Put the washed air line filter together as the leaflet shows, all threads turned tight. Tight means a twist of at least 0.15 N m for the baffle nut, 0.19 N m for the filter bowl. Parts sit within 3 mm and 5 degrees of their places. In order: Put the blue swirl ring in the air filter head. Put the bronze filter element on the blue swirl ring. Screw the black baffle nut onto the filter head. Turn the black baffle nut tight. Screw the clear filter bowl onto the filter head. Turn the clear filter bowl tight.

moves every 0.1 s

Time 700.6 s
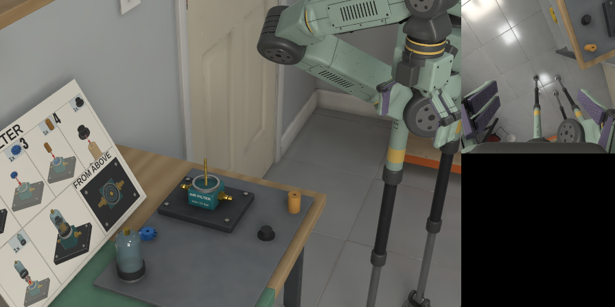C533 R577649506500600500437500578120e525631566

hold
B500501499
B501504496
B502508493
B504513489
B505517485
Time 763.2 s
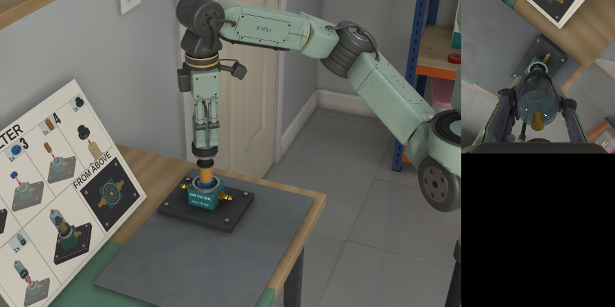C533 R484671541500600500479500598045e559644578

hold
R500500500
R500501500
R500507500
R500513501
R500514501
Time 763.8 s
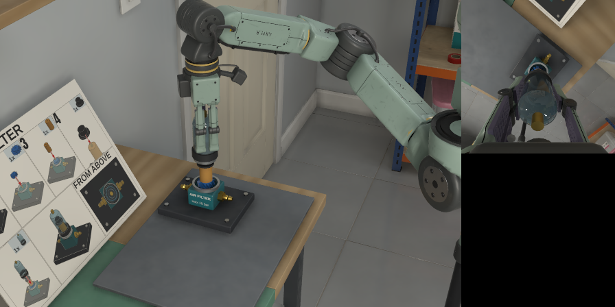C533 R484674541500600500479500598045e559645579

R500513500
R501515500
R500518500
R500520500e505501503
R500521500e508494502
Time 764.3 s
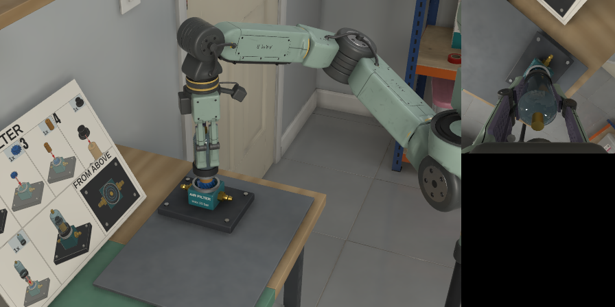C533 R484684541500600500479500598045e561649581

R500515500e506496502
R500509500
hold
hold
hold
hold
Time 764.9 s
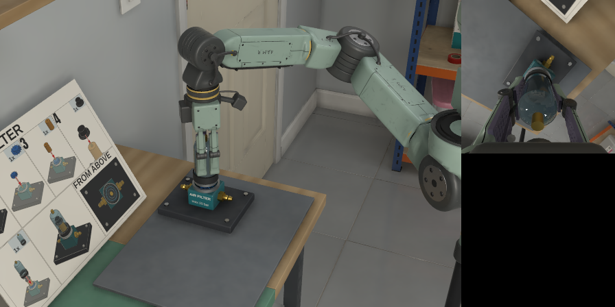C533 R484688541500600500479500598045e562648581

R500501500
R500502500
R500503500
R500503500
R500503500
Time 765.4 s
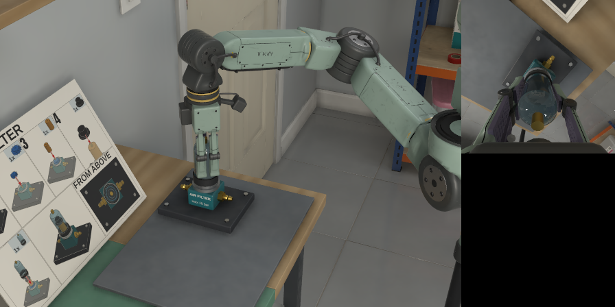C533 R484689541500600500479500598045e562649582

R500503500
hold
hold
R500502500500523500500
R500502500500545500500
R500502500500554500500
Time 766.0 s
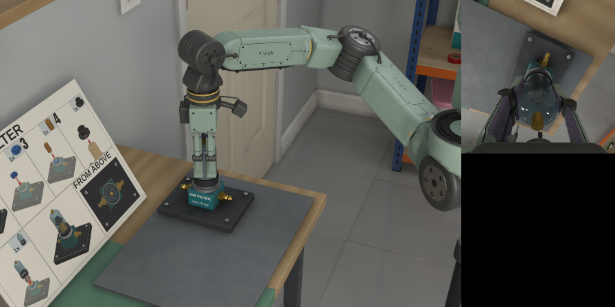C533 R484689541500600500512500599045e563647581

R500502500500554500500
R500502500500556500500e506482495
R500502500500555500500
R500502501500554500500e502496499
R500502501500555500500
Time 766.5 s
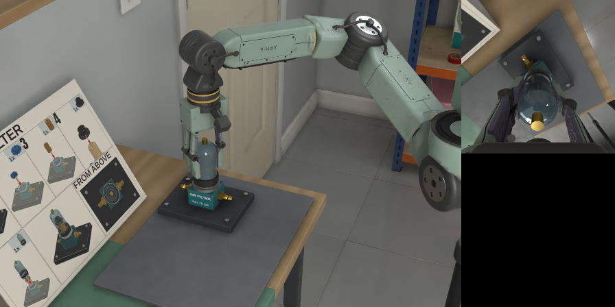C533 R484689540500600500590500543045e565640580

R500501501500555500500e499501500
R500501501500555500500e499503501
R500501501500555500500e500500500
R500501501500555500500e499501500
R500501501500554500500
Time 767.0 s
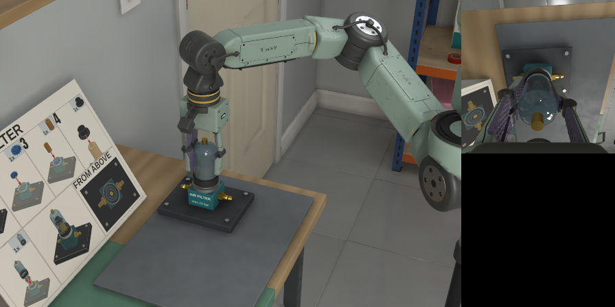C533 R484689540500600500584500446045e565640580

R500501501500555500500e499502501
R500501501500555500500
R500501501500555499500e499502500
R500501501500555499500e499504501
R500501501500555500500
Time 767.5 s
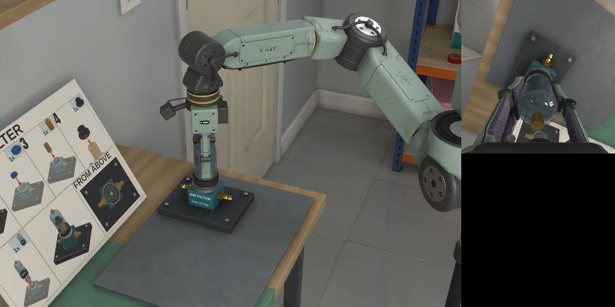C533 R484689540500600500497500400045e565640579

R501501501500554500500e500500500
R501501501500554500500
R501501500500554500500e500501501
R501501500500554500500e499503501
R501501500499554500500e500500500
